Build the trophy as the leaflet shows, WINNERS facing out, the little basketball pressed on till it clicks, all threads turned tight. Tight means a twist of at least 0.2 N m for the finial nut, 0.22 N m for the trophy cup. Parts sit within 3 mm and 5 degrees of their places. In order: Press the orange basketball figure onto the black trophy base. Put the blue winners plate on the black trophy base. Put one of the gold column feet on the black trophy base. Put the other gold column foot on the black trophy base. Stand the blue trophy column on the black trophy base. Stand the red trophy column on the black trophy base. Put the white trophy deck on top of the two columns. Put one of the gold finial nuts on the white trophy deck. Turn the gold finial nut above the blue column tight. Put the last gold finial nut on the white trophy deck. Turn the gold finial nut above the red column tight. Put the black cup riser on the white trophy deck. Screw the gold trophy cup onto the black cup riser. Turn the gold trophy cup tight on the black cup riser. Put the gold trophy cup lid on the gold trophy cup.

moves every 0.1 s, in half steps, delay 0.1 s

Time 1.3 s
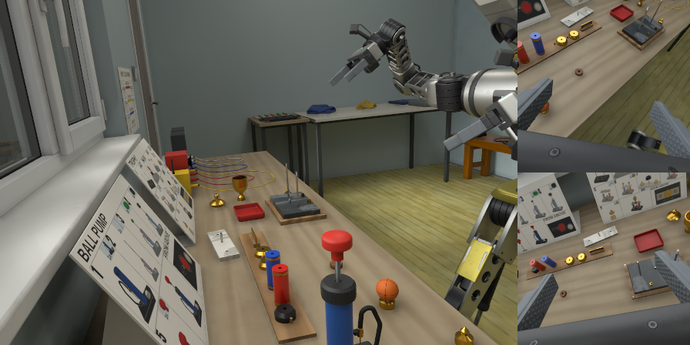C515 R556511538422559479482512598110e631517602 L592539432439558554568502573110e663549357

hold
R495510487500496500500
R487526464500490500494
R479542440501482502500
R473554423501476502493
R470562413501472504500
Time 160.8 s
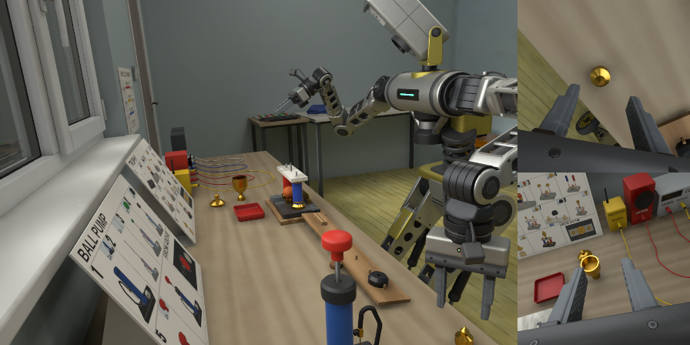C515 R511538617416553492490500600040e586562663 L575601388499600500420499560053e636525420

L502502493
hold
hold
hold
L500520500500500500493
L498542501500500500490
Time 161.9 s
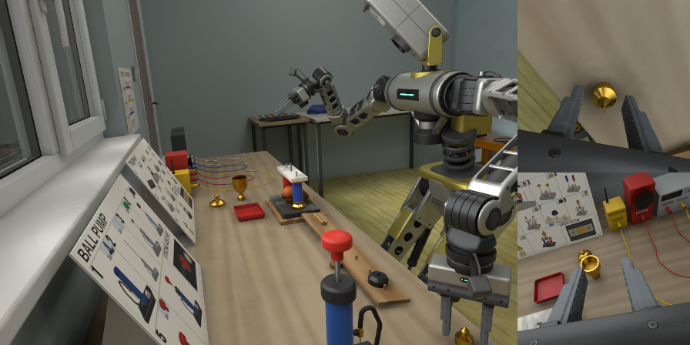C515 R511538617416553492490500600040e586561663 L575612386500600500416500554043e630526420

L500504500
L500500500
L500500500500500500460
L500500500500500500460
L500500500500500500460
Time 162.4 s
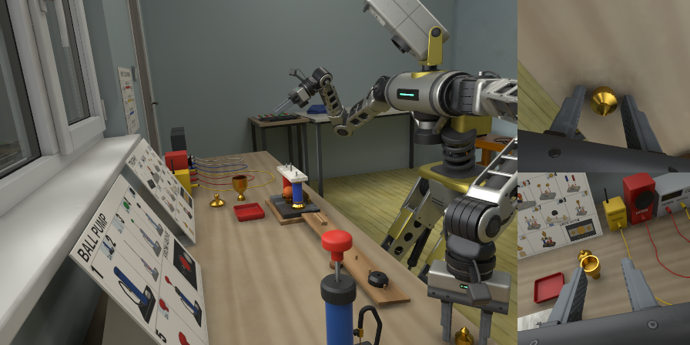C515 R511538617416553492490500600040e586561663 L575615386500600500416500554041e630527420

hold
L500498500
L500484500
L500468500
L500454500
L500448500
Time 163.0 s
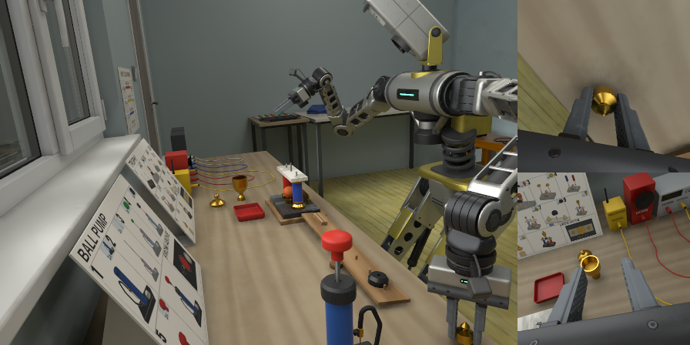C515 R511538617416553492490500600040e586561663 L575612386500600500416500554025e631526420

L500456500
L500468500
L500482500
L500492500
hold
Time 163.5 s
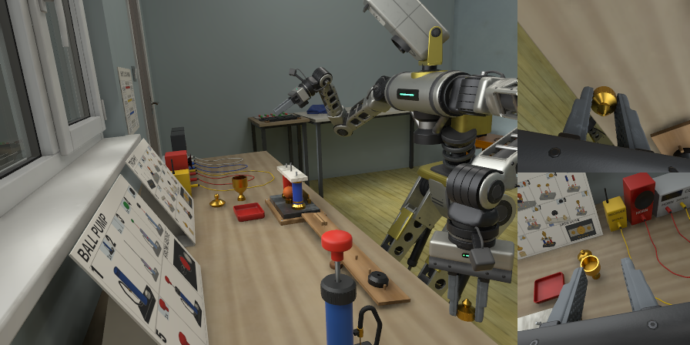C515 R511538617416553492490500600040e586561663 L575602386500600500416500554025e636525420

L500498500
hold
hold
L490496527
L482494557500502500500
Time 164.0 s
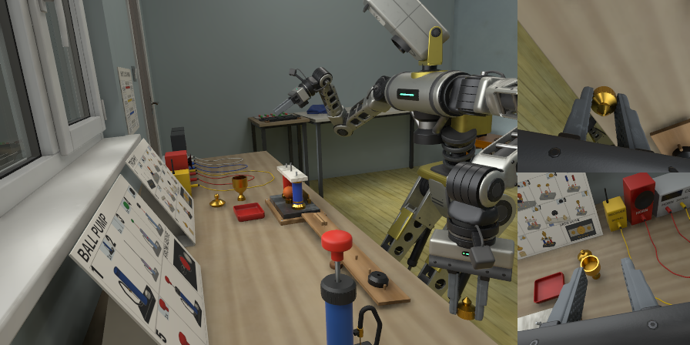C515 R511538617416553492490500600040e586561663 L575601386500600500416500554025e636525420

L474490583500504500500
L470488597500504500500
L466486603
L465488605502502499500
L465488607502504499500
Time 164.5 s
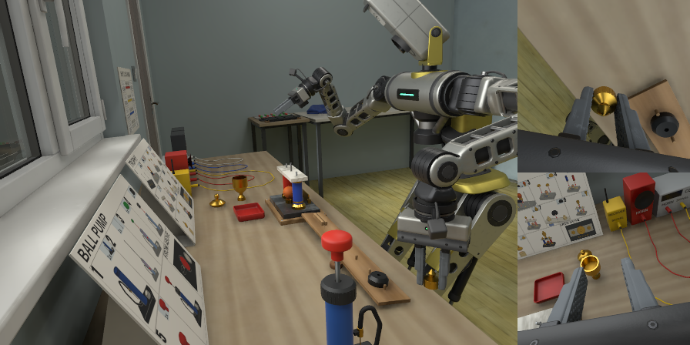C515 R511538617416553492490500600040e586561663 L570599405499600499417500556025e638525420

L467486607
L467484605500504500500
L466482603500504500500e451482504
L466478603502504499500e445474506
L466474603
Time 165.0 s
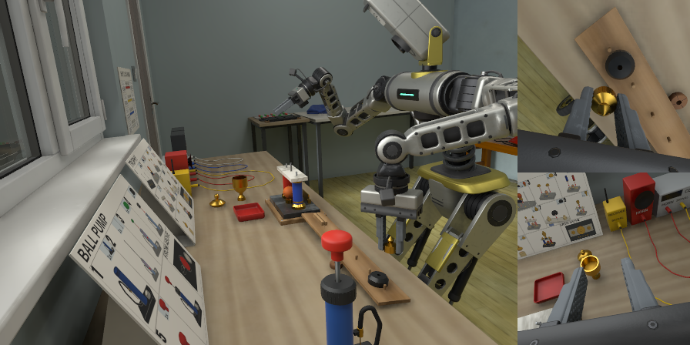C515 R511538617416553492490500600040e586561663 L560595437500600499419500559025e628522421

L466472603500504500500
L466470603
L468470602502504499500
L468470602502504499500
L467470600
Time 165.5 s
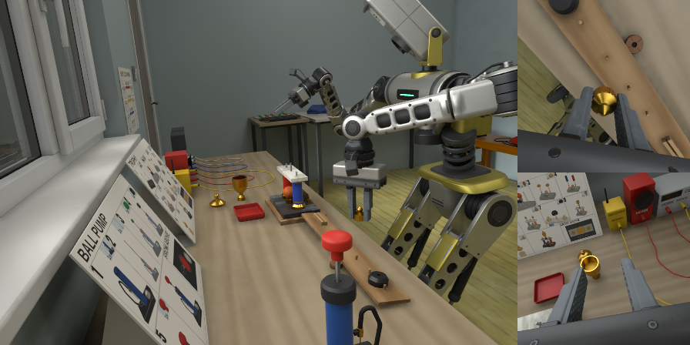C515 R511538617416553492490500600040e586561663 L551587465500600500421500562025e609516425

L466470603501504502500e421474547
L466472603e422470555
L466476603500504500500
L466480603
L467484605502504499500
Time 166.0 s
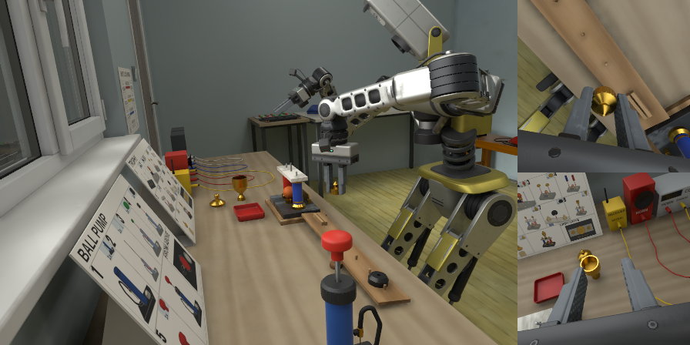C515 R511538617416553492490500600040e586561663 L543580490500600499423500564025e588510439

L467488605
L465490605501504502500
L465488605
L467490605501502502500
L467490600500504500500
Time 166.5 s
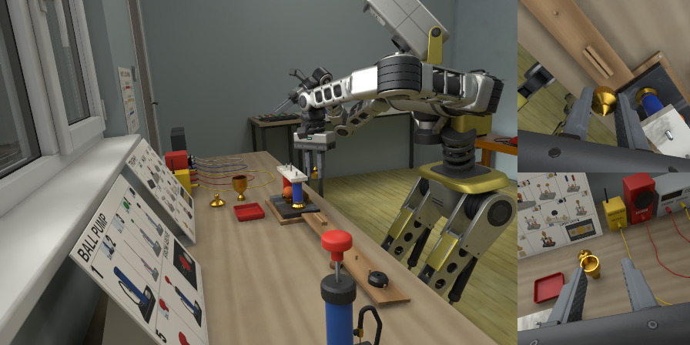C515 R511538617416553492490500600040e586561663 L534576521500600499425500566025e571508461

L470490591
L477492567503502501500
L487496543
L493498522
L497500510
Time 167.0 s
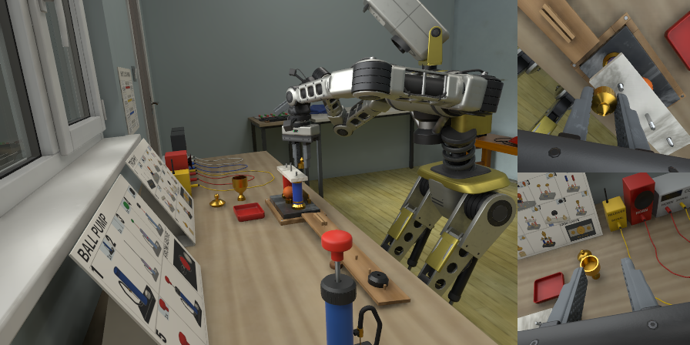C515 R511538617416553492490500600040e586561663 L527574542500600500427500568025e564510481

L499500503
hold
hold
L485504499498502501500
L471508497
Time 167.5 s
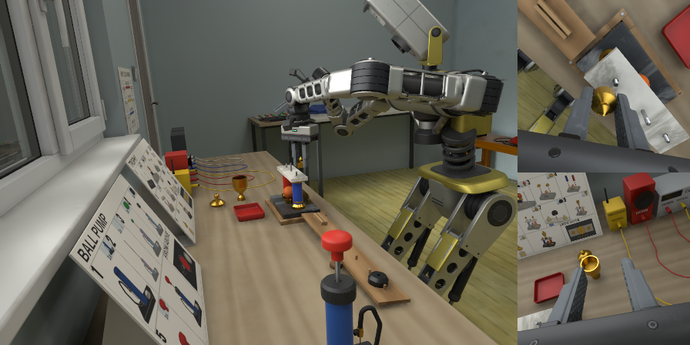C515 R511538617416553492490500600040e586561663 L527574544500600500427500568025e564510482

L477514500
L490516501
L498516501
L499512498
hold
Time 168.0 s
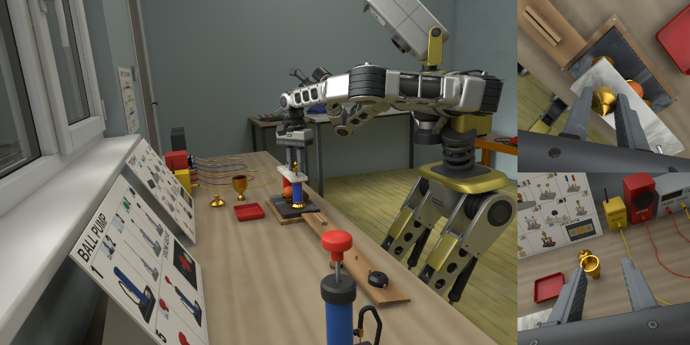C515 R511538617416553492490500600040e586561663 L522578544500600500427500569025e563512485

L500502500
L500500500
hold
L500500500500496500500
L500500500500478500500
L500502500500458500500
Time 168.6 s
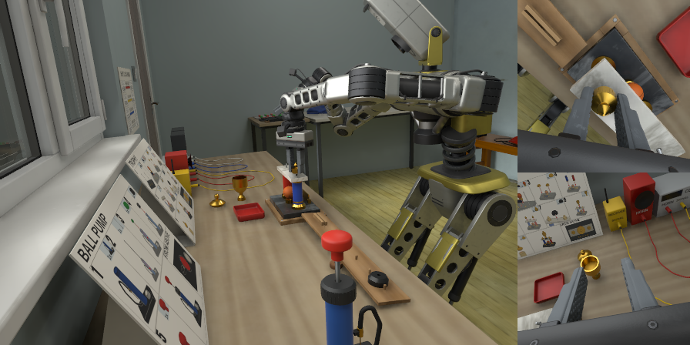C515 R511538617416553492490500600040e586561663 L522578543500600500425500566025e563513485

L500502500500448500500
L500502500500448500500
L500502500500448500500e501490504
L500504500500448500500
L500504500500448500500
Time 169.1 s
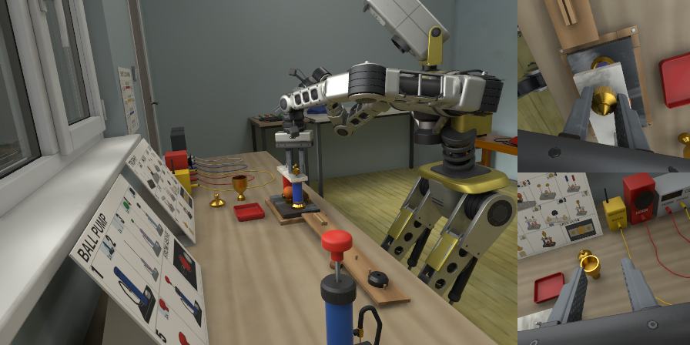C515 R511538617416553492490500600040e586561663 L522579543500600500403500525025e563511485

L500502500500448500500
L500502500500448500500
L500502500500458500500
L500500500500514500500
L500502500500572500500
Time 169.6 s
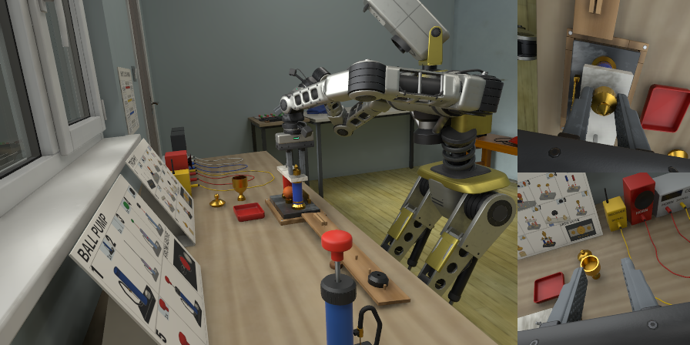C515 R511538617416553492490500600040e586561663 L522580544500600500401500486026e563510486

L500502500500602500500
L500502500500608500500
L500502500500610500500
L500502500500610500500
L500502500500608500500
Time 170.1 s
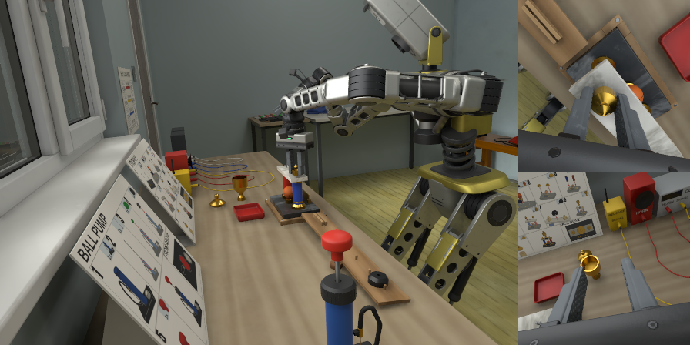C515 R511538617416553492490500600040e586561663 L522580544500600500431500572025e563513485

L500502500500608500500
L500502500500610500500
L500502500500610500500
L500502500500610500500
L500502500500610500500
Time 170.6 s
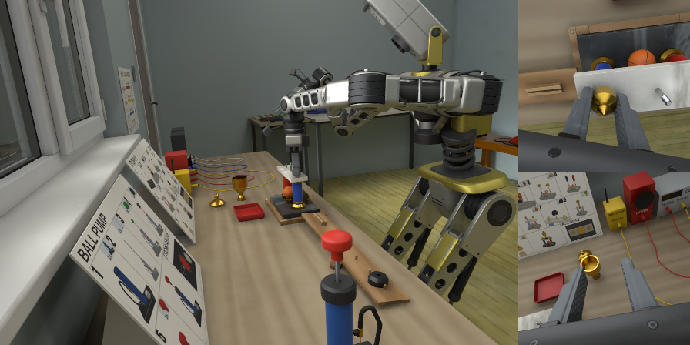C515 R511538617416553492490500600040e586562663 L523580544500600500524500597025e562516484

L500502500500608500500
L500502500498608501500
L500502500498610501500
L500502500500610500500
L500502500500608500500
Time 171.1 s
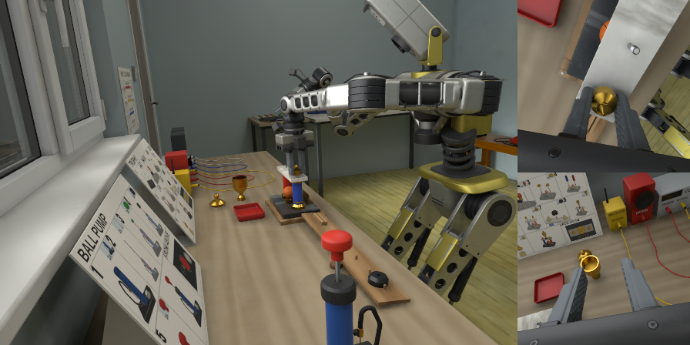C515 R511538617416553492490500600040e586561663 L522580543500600500592500540025e562518483

L500502500500608500500
L500502500500610500500
L500502500500610500500
L500502500500610500500
L500502500500610500500
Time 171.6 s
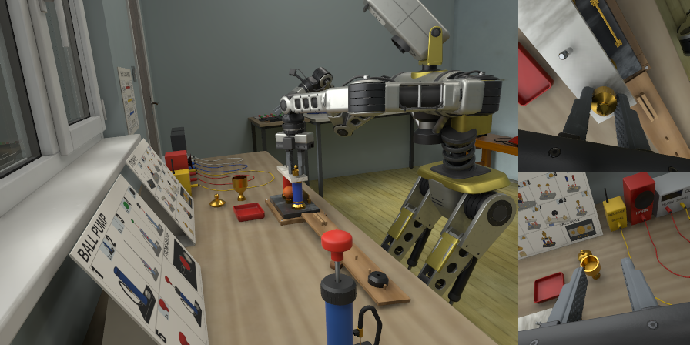C515 R511538617416553492490500600040e586561663 L522580544500600500576500435025e562520483

L500502500500608500500
L500502500500608500500
L500502500500610500500
L500502500500610500500
L500502500500608500500
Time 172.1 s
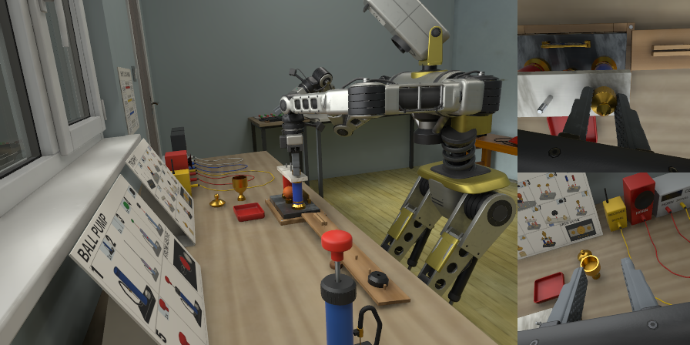C515 R511538617416553492490500600040e586561663 L522580544500600500485500401025e562521483

L500502500500602500500
L500502500500564500500
L500502500500524500500
hold
hold
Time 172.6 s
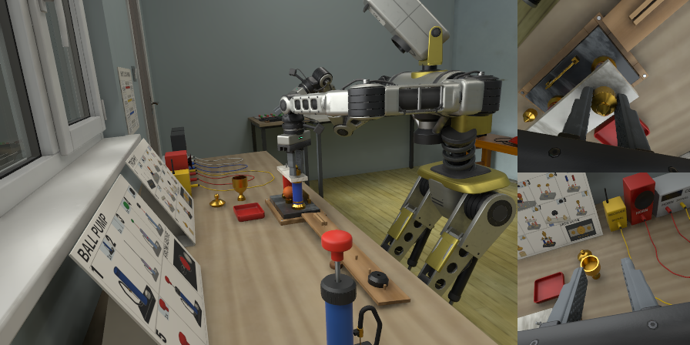C515 R511538617416553492490500600040e586561663 L522580544500600500432500427025e562522483

L500502500500500500510
hold
hold
hold
L500498500500492500500
